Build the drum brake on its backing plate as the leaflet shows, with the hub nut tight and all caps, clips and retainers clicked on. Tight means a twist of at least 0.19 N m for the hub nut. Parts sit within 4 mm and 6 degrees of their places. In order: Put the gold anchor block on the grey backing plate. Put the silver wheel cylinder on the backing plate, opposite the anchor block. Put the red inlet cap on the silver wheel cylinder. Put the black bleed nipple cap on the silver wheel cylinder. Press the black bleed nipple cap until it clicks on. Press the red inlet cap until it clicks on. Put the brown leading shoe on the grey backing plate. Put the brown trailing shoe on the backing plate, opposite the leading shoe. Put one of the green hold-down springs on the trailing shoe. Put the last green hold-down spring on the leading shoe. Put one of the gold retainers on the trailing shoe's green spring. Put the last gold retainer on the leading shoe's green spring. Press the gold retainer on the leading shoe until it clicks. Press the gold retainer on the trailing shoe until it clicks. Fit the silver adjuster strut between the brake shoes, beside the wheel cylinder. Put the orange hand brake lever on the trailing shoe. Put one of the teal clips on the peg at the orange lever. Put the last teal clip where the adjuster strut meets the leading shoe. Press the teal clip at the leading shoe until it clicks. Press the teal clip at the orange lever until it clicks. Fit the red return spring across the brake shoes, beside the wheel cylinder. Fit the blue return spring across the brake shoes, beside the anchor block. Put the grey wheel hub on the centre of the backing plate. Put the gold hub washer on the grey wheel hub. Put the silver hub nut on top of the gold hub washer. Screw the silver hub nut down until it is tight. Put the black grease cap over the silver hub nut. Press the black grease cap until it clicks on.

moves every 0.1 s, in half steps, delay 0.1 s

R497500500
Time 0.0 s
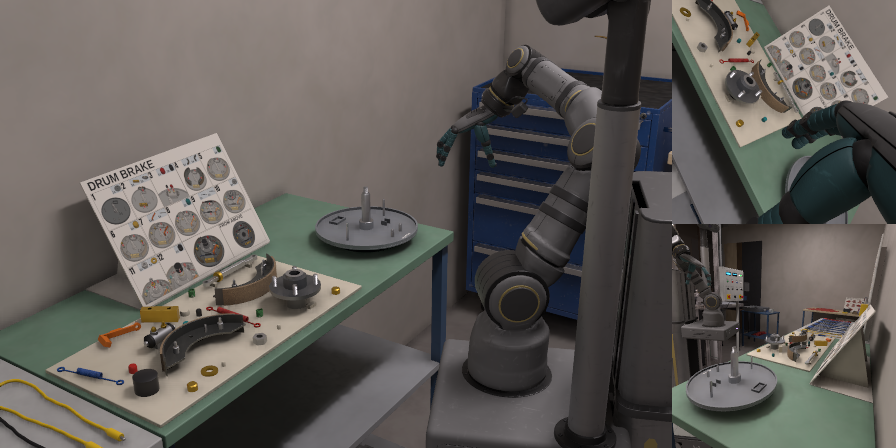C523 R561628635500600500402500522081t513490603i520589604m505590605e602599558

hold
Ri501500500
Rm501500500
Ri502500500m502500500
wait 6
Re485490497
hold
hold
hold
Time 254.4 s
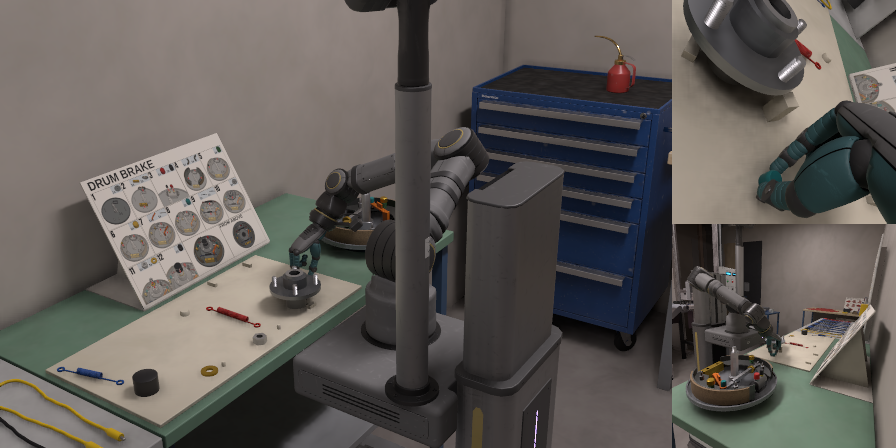C523 R477700662500600500412500453003t512529605i513551605m506537558e558624635

hold
Rm500500498
hold
hold
R500502500
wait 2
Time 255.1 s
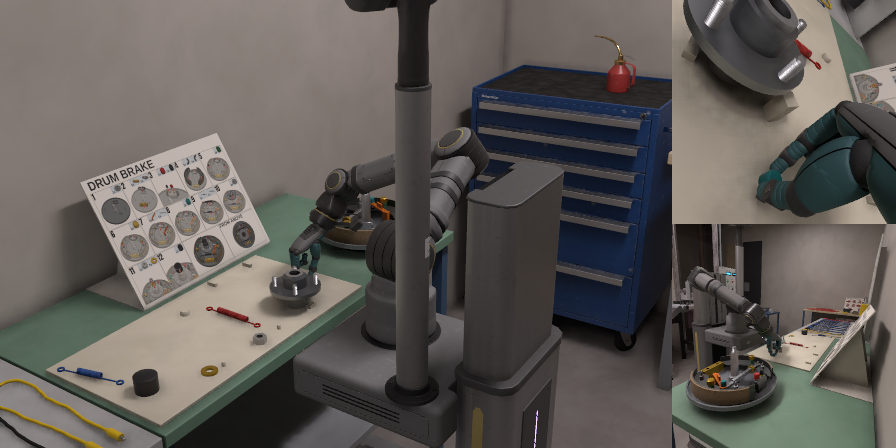C523 R477700662500600500412500453002t513529605i513551606m506537555e558624635

R500474507500502500500
R505448519500504500500
R516426551500514500500
R528422582500524500500
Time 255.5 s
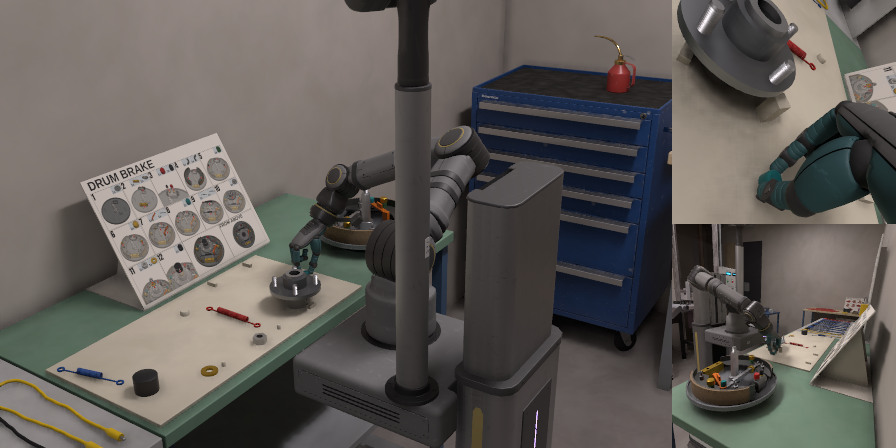C523 R478697664500600500411500454002t513529605i513551606m506537555e558623634

R541426610500534500500
R549434624500538500500
R555442632500542500500
R556452636500544500500
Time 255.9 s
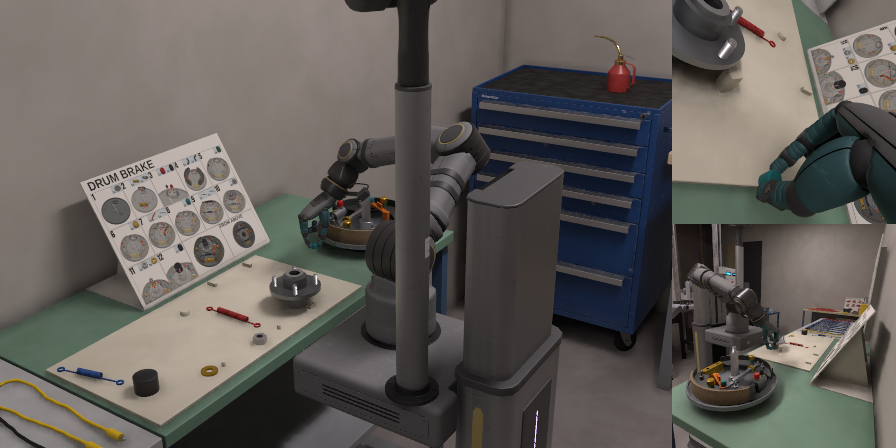C523 R483686679500600500405500470002t513529605i513551606m506537555e558621633

R556462639500544500500e482522526
R553474638500544500500
R548494625502538499500
R540512605502532499500
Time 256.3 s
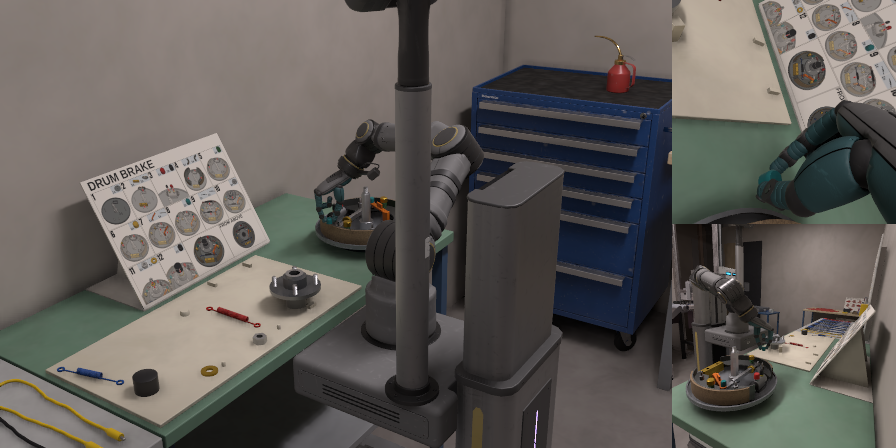C523 R492680699499600500400499492002t513529605i513551606m506537555e555623636

R527518568502522499500
R514514537
hold
hold
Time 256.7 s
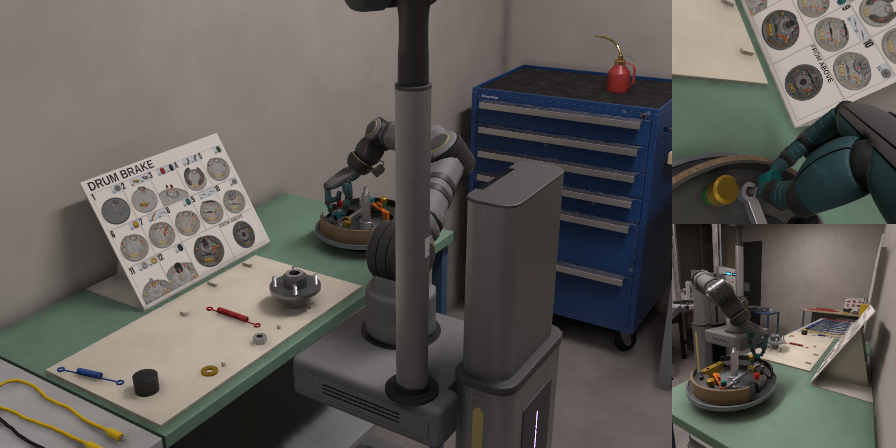C523 R496682710499600500400500503002t513529605i513551606m506537555e552627640

hold
hold
R498506501503500500500
R498512501504500499500
R498518501
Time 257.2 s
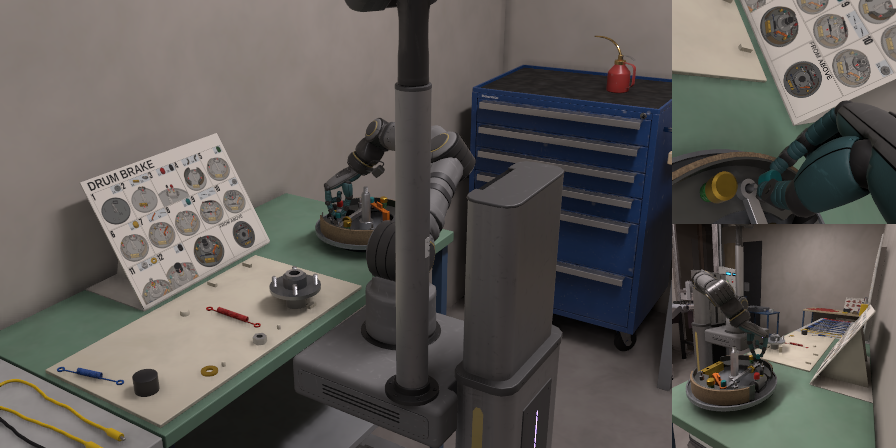C523 R496682711500600501400500504002t513529605i513551606m506537555e552627640

R499522498
R499524498
R499524498
R500518500
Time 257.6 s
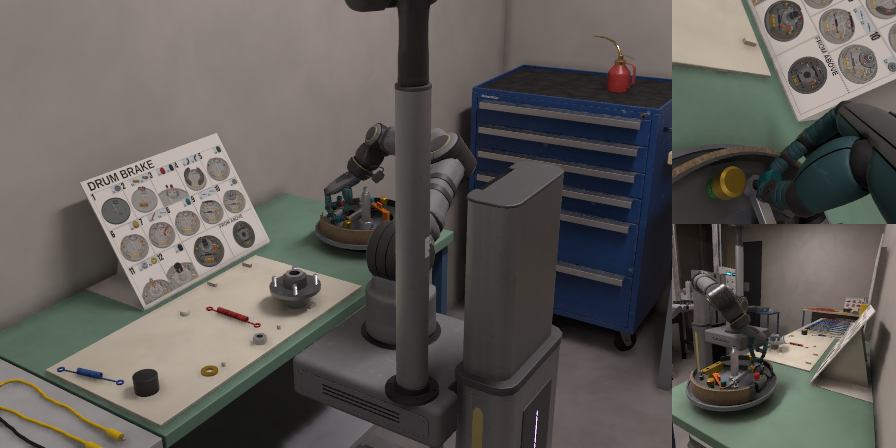C523 R496685711500600502400500504002t513529605i513551606m506537555e552628640

hold
hold
hold
Rt501506498i501494498
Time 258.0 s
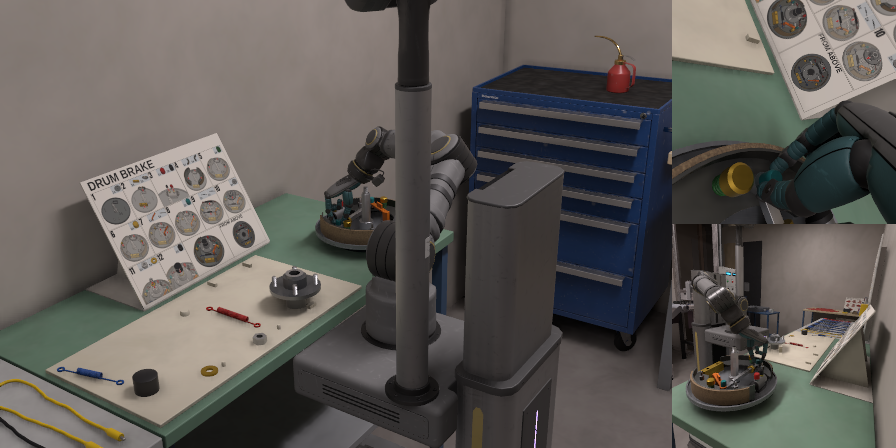C523 R496687710500600502400500504002t513529605i513551606m506537555e553629641

Rt500502500i500498500
Rt500499500i500501500
Rt500498500i500501500
Rt500498500i500502500
Rt500497500i500502500
Rt500495500i500505500m500500501
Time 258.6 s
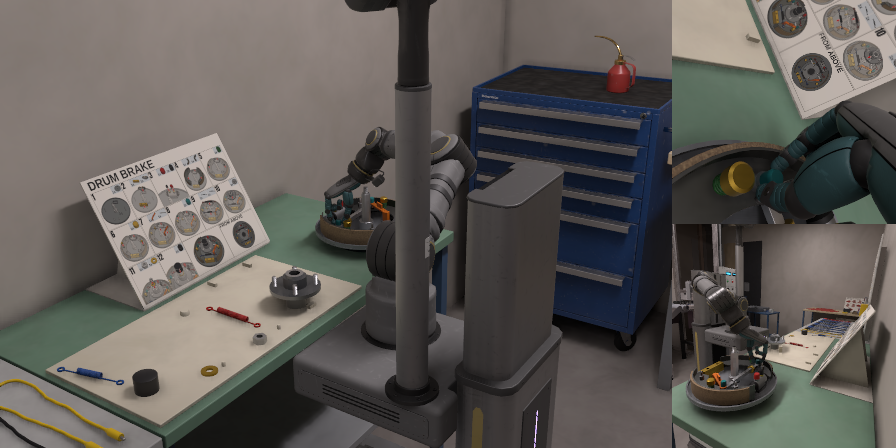C523 R496687711500600502400500504005t513527605i513553606m506537555e553629641

Ri500503500m500500502
Ri500501500
Rm500498504
R497496500m500499504
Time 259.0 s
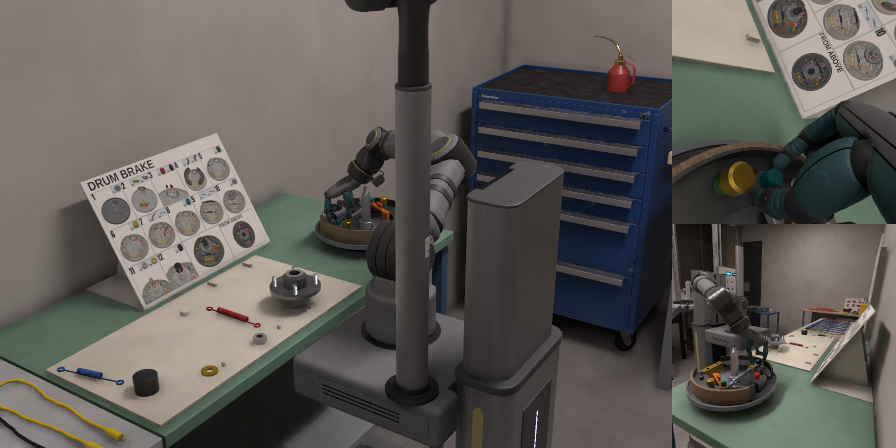C523 R496687711500600502400500504011t512523605i513556606m506537557e553629641

R497478500
R497460500
R498460501m499500502
R500472500
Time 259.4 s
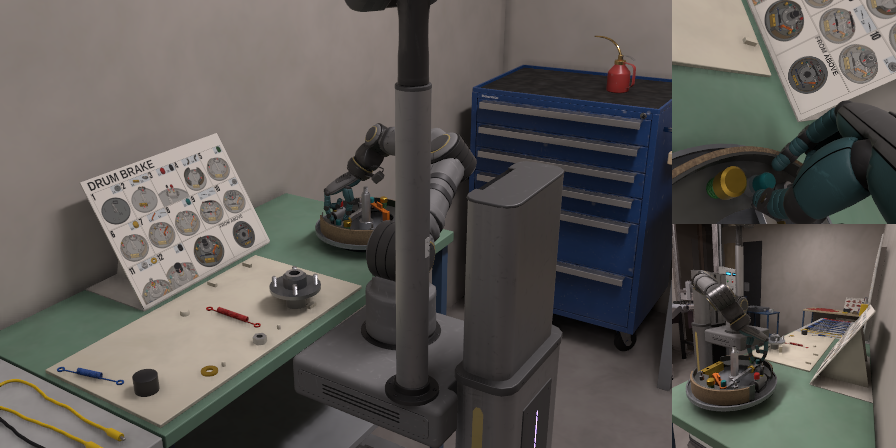C523 R496684711500600502400500504011t512523605i513556606m506536560e552628640

hold
Rm500501501
hold
hold
Ri500501500
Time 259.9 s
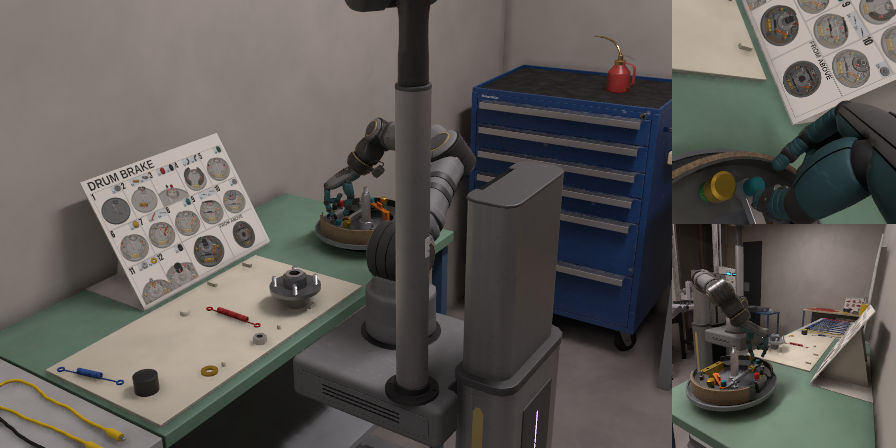C523 R496682711500600502400500504011t512523605i513556606m505537562e552627640

Rt513506499i499511500m500500504
Rt533520493i499531497m499509527
Rt542536480i502549487m497545543
Rt532548467i508552478m497583526
Rt505550461i508536479m500584498
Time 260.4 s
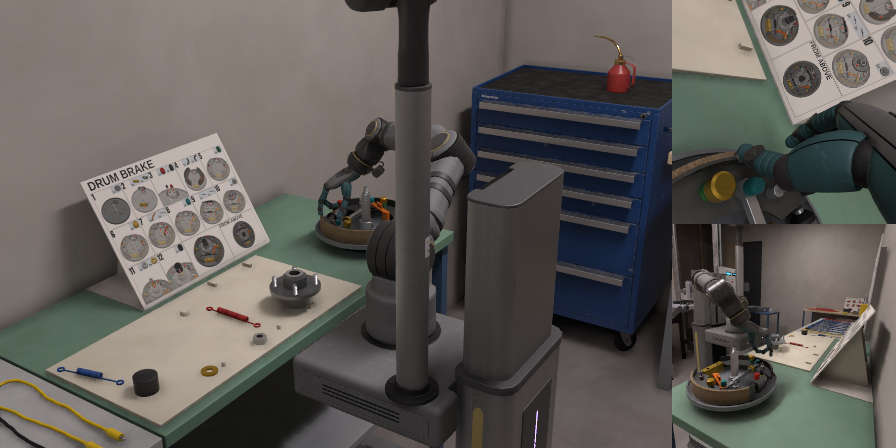C523 R496682711500600502400500504017t549544596i513592601m503556599e552627640

Rt493535472i508517487
Rt491517486i504504497m501513492
Rt494504498i499491508m500495504
Rt496489508i493467521m499463517
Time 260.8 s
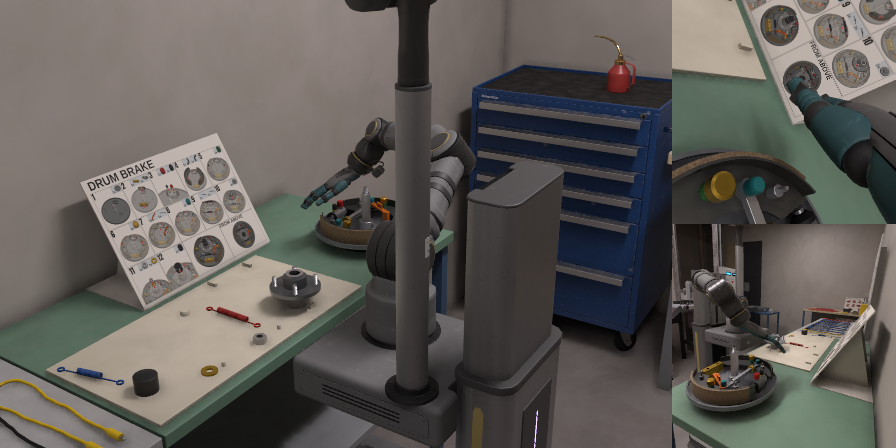C523 R496682711500600502400500504023t550586562i522618584m504624590e552627640

Rt491476512i492441522m500427501
Rt482465508i496433512m502422470
Rt474462498i499454503m502447461
Rt478471494m502481470
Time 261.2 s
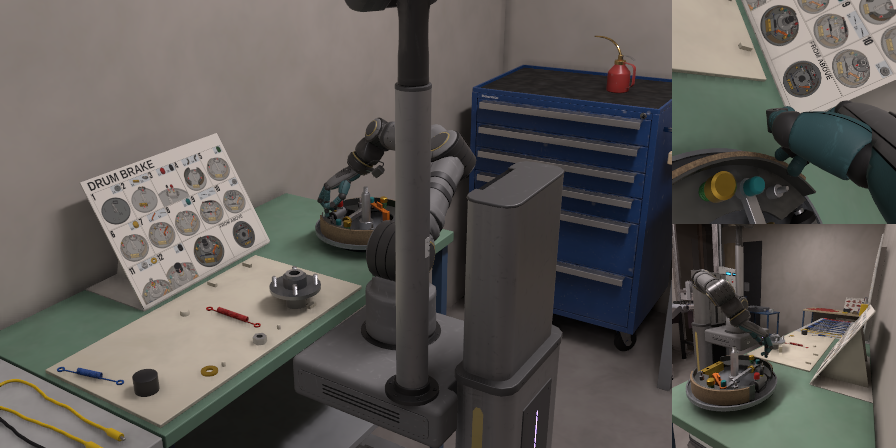C523 R496682711500600502400500504000t536561574i514557608m504544585e552627640

Rt487484496i500493498
Rt493492498i500497499m500499495
Rt498498499i500496499m500500496
R497498502499500498500t499498499
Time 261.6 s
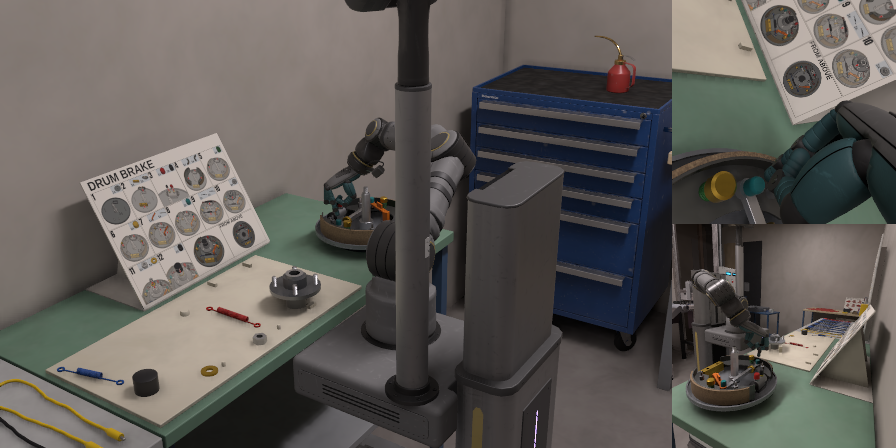C523 R496682711500600502400500504000t519538569i514542605m505536565e552627640

R496496505496500498500t499499499m500500498
Ri500499500
hold
hold
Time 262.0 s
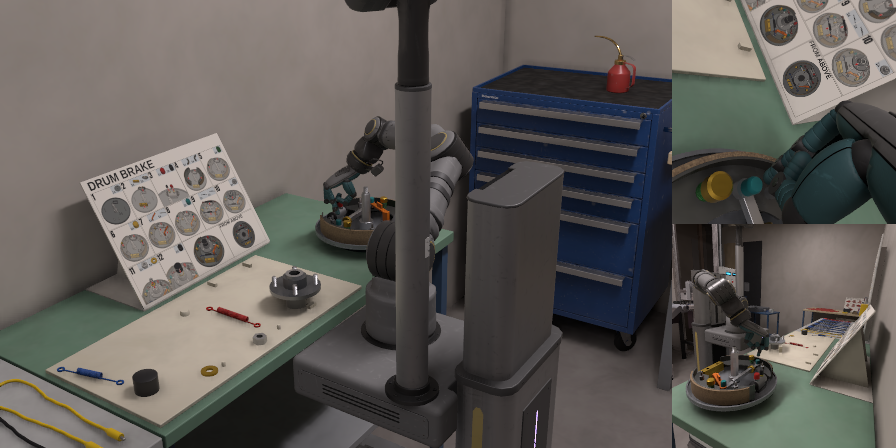C523 R496681711501600501400501504000t518537568i514540605m505536563e551627641

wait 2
R497506500
R497514500
R499518498
R499518498
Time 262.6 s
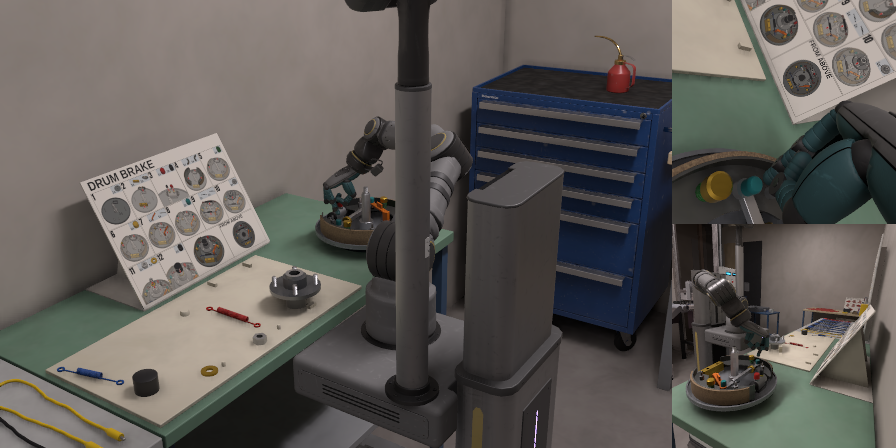C523 R496682711501600500400501504000t518537567i514540605m505536563e551627641

R500516500
R501516502
R502514503
R504516505
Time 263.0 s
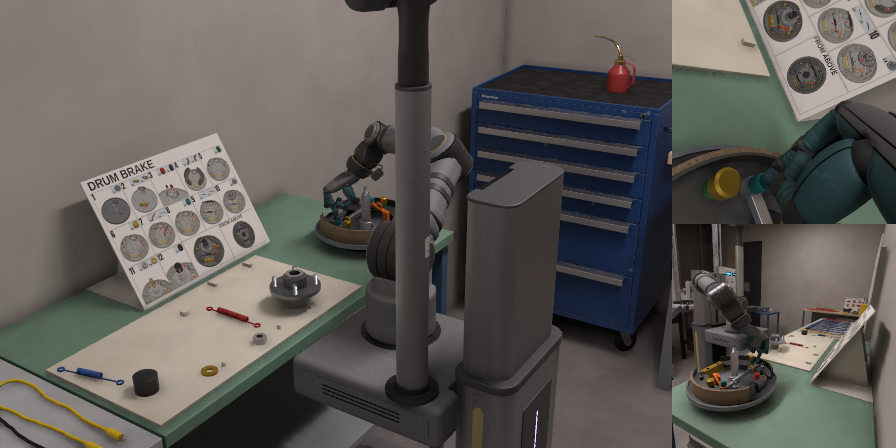C523 R496684711501600500400501504000t518537567i515540604m505536563e551628641

R506520505
R506524505
Ri500502501
hold
